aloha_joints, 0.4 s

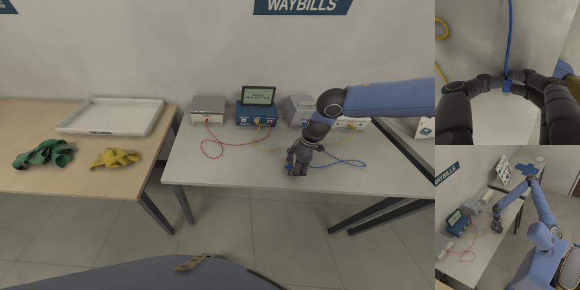R joints 110 44 -124 123 -65 2 -26, 622 -237 18, 0 2 -100, -98 -19 0, 7, tips 0 -17 158, 15 9 159, -15 16 159. Torso joints 622. Base. Camera 134 12 637, 66 16 -73, 22 -97 -1
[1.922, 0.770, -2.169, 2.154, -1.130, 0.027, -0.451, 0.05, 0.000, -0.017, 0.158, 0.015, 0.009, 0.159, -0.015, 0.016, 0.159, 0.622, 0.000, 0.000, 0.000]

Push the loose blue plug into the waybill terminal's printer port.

[1.970, 0.688, -2.094, 2.085, -1.179, 0.148, -0.264, 0.00, 0.000, 0.000, 0.148, 0.015, -0.005, 0.152, -0.015, 0.001, 0.152, 0.622, 0.000, 0.000, 0.000]
